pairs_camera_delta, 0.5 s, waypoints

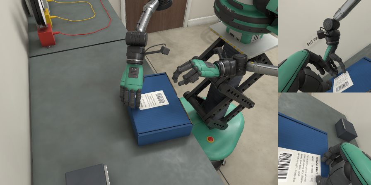R -7 27 817, 0 71 71, -14 70 -70, 35, tips 15 22 124, 21 72 125, 4 72 125, -13 72 121, -28 74 110. L 145 -44 800, -73 57 37, 65 42 63, 20, tips 15 -29 124, 23 -64 126, 7 -64 125, -10 -40 66, -21 -39 60. Base. Camera 687, 1 -70 -72

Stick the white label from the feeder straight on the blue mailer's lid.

R: position x=+15 y=-11 z=-5 rotation rx=-0.2 ry=-0.6 rz=-0.2 grip=+7 thumb thumb_x=-3 thumb_y=-5 thumb_z=+0 index index_x=+0 index_y=+2 index_z=+0 middle middle_x=+0 middle_y=+2 middle_z=+0 ring ring_x=+0 ring_y=+2 ring_z=+0 little little_x=+0 little_y=+2 little_z=+0 | L: position x=+2 y=+11 z=+20 rotation rx=-3.1 ry=-9.7 rz=+3.0 grip=+1 thumb thumb_x=+0 thumb_y=+0 thumb_z=+0 index index_x=+0 index_y=+0 index_z=+0 middle middle_x=+0 middle_y=+0 middle_z=+0 ring ring_x=+0 ring_y=+0 ring_z=+0 little little_x=+0 little_y=+0 little_z=+0 | base forward=+0 left=+0 turn_left=+0.0
